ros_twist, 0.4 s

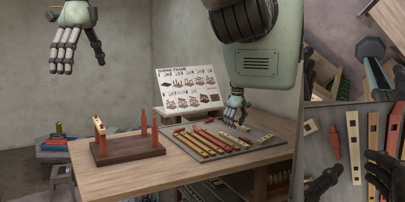R 193 -477 109, 1 -1 -100, 63 77 0, 34, tips 0 -27 145, 23 25 147, 0 25 147, -23 25 147. L 417 326 487, 1 -1 -100, 0 -100 1, 126, tips 0 76 145, 23 -74 147, 0 -74 147, -23 -74 147. Base. Camera -60 861 559, 46 -86 -24, -89 -46 -3

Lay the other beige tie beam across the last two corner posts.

right_twist: {linear: {x: 0.016, y: -0.015, z: -0.011}, angular: {x: 0.01, y: 0.02, z: 0.00}}
right_gripper: {position: 0.034}
right_thumb: {thumb_x: 0.000, thumb_y: 0.000, thumb_z: 0.000}
right_index: {index_x: 0.000, index_y: 0.000, index_z: 0.000}
right_middle: {middle_x: 0.000, middle_y: 0.000, middle_z: 0.000}
right_ring: {ring_x: 0.000, ring_y: 0.000, ring_z: 0.000}
left_twist: {linear: {x: 0.022, y: -0.021, z: -0.002}, angular: {x: 0.02, y: 0.02, z: 0.00}}
left_gripper: {position: 0.126}
left_thumb: {thumb_x: 0.000, thumb_y: 0.000, thumb_z: 0.000}
left_index: {index_x: 0.000, index_y: 0.000, index_z: 0.000}
left_middle: {middle_x: 0.000, middle_y: 0.000, middle_z: 0.000}
left_ring: {ring_x: 0.000, ring_y: 0.000, ring_z: 0.000}
cmd_vel: {linear: {x: 0.007, y: -0.005}, angular: {z: 0.000}}
